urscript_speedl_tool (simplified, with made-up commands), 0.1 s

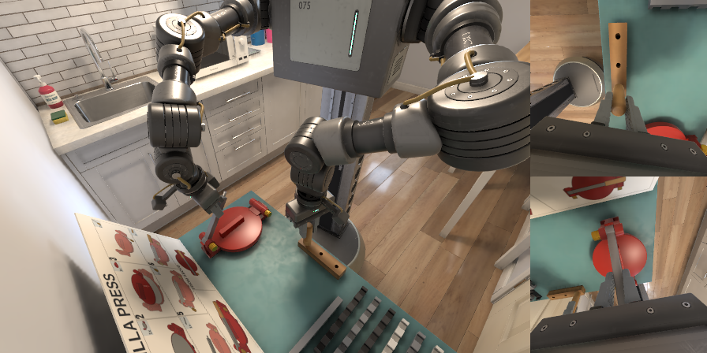R -162 486 415, 18 97 17, -69 0 72, 16. L 78 546 384, 1 100 0, -89 1 -46, 22. Base. Camera 627, -4 67 74, 100 7 0

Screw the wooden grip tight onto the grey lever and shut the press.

right: speedl(in_tool([0.000, 0.000, 0.000, 0.00, 0.00, 0.00]), a=5)
right: rq_move(254)
left: speedl(in_tool([0.001, 0.000, -0.039, 0.00, 0.00, 0.00]), a=5)
left: rq_move(253)
set_base([0.000, 0.000, 0.00])
